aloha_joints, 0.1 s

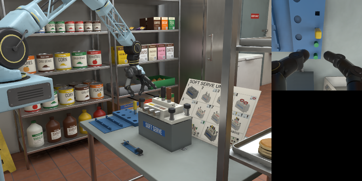R joints -17 53 -12 87 13 39 12, 822 115 167, 5 -2 -100, 98 -20 6, 30, tips 0 -28 176, 30 125 157, 0 25 178, -30 125 156. Torso joints 615. Base. Camera -203 -892 527, 69 68 -23, 70 -72 -3
[-0.303, 0.924, -0.218, 1.515, 0.234, 0.677, 0.201, 0.20, 0.000, -0.028, 0.176, 0.030, 0.125, 0.157, 0.000, 0.025, 0.178, -0.030, 0.125, 0.156, 0.615, 0.000, 0.000, 0.000]

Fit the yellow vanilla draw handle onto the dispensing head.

[-0.327, 0.970, -0.214, 1.467, 0.240, 0.670, 0.231, 0.20, 0.000, -0.028, 0.176, 0.030, 0.124, 0.157, 0.000, 0.026, 0.178, -0.030, 0.125, 0.157, 0.615, 0.000, 0.000, 0.000]
